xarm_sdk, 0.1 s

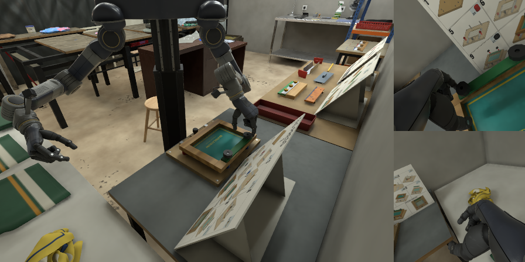R 510 -300 142, 0 82 -57, 100 0 0, 25, tips 15 19 124, 15 74 125, 7 44 74, -10 40 66, -22 39 60. L 373 307 86, 0 0 -100, -70 -71 0, 41, tips 15 -8 124, 12 -86 126, 6 -43 74, -10 -40 66, -21 -39 59. Base. Camera 1030 69 561, -82 6 -58, 8 100 -1
right.set_servo_cartesian([510.3, -300.1, 141.6, 179.7, -55.0, 90.3])
right.set_gripper_position(220)
right.move_thumb(15.1, 19.3, 124.3)
right.move_index(15.4, 74.5, 125.1)
right.move_middle(6.5, 43.8, 73.8)
right.move_ring(-10.2, 40.1, 65.7)
right.move_little(-21.6, 39.0, 59.9)
left.set_servo_cartesian([373.3, 307.5, 86.5, -179.9, 0.1, -44.4])
left.set_gripper_position(365)
left.move_thumb(14.7, -8.5, 124.4)
left.move_index(12.3, -86.0, 125.6)
left.move_middle(6.5, -43.4, 74.5)
left.move_ring(-9.7, -39.9, 65.9)
left.move_little(-21.1, -38.6, 59.1)
base.move(0.0, 0.0, 0.0)

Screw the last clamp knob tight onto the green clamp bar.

right.set_servo_cartesian([512.1, -301.1, 140.4, 179.9, -55.1, 90.1])
right.set_gripper_position(218)
right.move_thumb(15.2, 19.3, 124.3)
right.move_index(15.5, 74.2, 125.1)
right.move_middle(6.5, 44.0, 73.6)
right.move_ring(-10.3, 40.0, 65.7)
right.move_little(-21.3, 39.1, 59.9)
left.set_servo_cartesian([391.8, 309.7, 85.8, -180.0, 0.1, -44.9])
left.set_gripper_position(385)
left.move_thumb(15.0, -7.6, 124.9)
left.move_index(14.1, -91.1, 124.8)
left.move_middle(6.4, -43.7, 73.7)
left.move_little(-21.3, -39.0, 58.4)
base.move(0.2, 0.1, 0.0)
